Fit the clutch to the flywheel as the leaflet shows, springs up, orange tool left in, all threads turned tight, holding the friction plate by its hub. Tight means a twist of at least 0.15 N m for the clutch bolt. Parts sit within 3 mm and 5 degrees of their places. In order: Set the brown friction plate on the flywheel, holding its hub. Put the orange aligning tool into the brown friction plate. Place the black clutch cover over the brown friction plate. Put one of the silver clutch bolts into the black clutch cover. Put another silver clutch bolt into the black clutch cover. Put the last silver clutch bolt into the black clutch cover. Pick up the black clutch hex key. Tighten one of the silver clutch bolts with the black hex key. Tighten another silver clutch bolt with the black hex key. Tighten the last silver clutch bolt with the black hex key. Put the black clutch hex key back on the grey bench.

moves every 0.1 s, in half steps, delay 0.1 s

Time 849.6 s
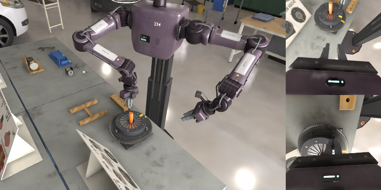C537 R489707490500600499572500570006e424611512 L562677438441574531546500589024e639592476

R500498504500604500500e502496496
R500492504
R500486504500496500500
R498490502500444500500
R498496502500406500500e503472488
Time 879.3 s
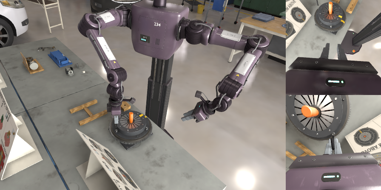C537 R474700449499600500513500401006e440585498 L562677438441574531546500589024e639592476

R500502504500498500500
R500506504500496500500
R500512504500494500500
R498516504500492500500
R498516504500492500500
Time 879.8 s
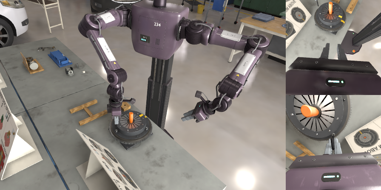C537 R474702449499600500516500401006e440586498 L562677438441574531546500589024e639592476

R498512502498494500500
R500510502498496500500
R500508504
R500504504
R498504504
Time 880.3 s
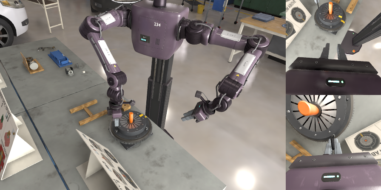C537 R474706449499600499521500402006e441588497 L562677438441574531546500589024e639592476

hold
hold
R498498504
R498494504
hold
R500498504
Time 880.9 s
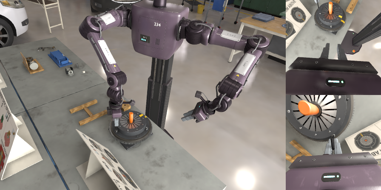C537 R474706449499600499521500402006e441588497 L562677438441574531546500589024e639592476

R500502504
R500506504
hold
R500502504
hold
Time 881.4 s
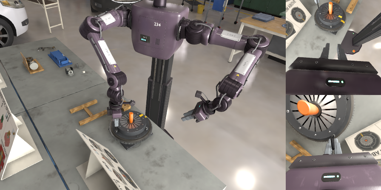C537 R474706449499600499521499402006e441588497 L562677438441574531546500589024e639592476

hold
R500498502500548498500
R500498502500598498500
R500498502500612498500
R500498504500612500500
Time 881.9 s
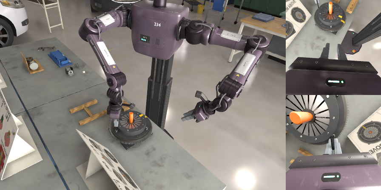C537 R474706449499600500484500401006e439592498 L562677438441574531546500589024e639592476

R500500504500612500500
R500500504498614500500
R500500504498614500500
R498500502500612498500
R498500502500612498500
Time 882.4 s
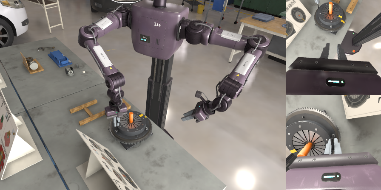C537 R474706449499600500405499469006e435602501 L562677438440574531546500589024e639592476

R500500504498614500500
R500500504498614500500
R500500502500612500500
R498500502500612500500e506522504
R498500504500614500500e504512502
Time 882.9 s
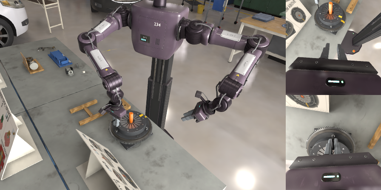C537 R474706449500600500428500570006e433611505 L562677438441574531546500589024e639592476

R498500504500614500500e504508500
R498500504500612500500e504500496
R500500504500612500500e504502498
R500498504500614500500e506502497
R500498504500614500500e506500497
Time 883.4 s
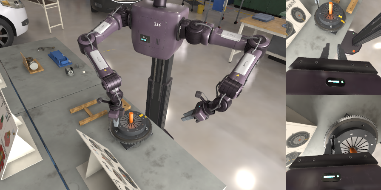C537 R474707449500600500518500598006e433613506 L562677438441574531546500589024e639592476

R500500504500612500500e506500497
R500500504500612500500e506498495
R500498504500614500500e506500495
R500498504500614498500e506502495
R498498504500604498500
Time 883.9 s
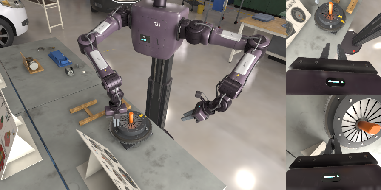C537 R474707449500600499598500518006e433613506 L562677438441574531546500589024e639592476

R500492504
R500486504500498500500
R500488504500442500500
R500496502500404500500e507470485
R500498502500390500500
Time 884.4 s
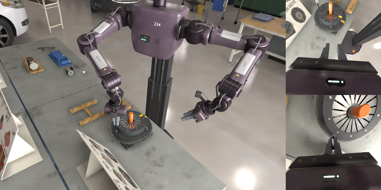C537 R474705449500600499600500493006e432612506 L562677438441574531546500589024e639592476

R498498502500388500500
R498498504500388500500
R498498502500388500500
R500498504500388500500
R500498502498386500500
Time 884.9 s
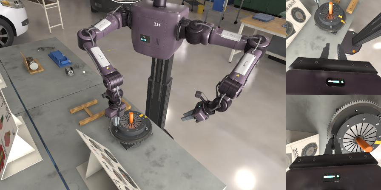C537 R474705449500600500554499584006e434604503 L562677438441574531546500589024e639592476

R500498502498386500500
R500498504500388500500
R498498504500388502500
R498498502500388500500e523464484
R500498502500386500500
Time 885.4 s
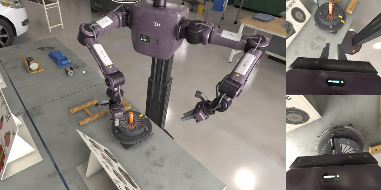C537 R474705449500600500450500587006e436597500 L562677438441574531546500589024e639592476

R500498502498386500500
R498498504500388500500e515480491
R498498504500388500500e508490495
R500498504500388500500e504498496
R500498504500388500500e504504498
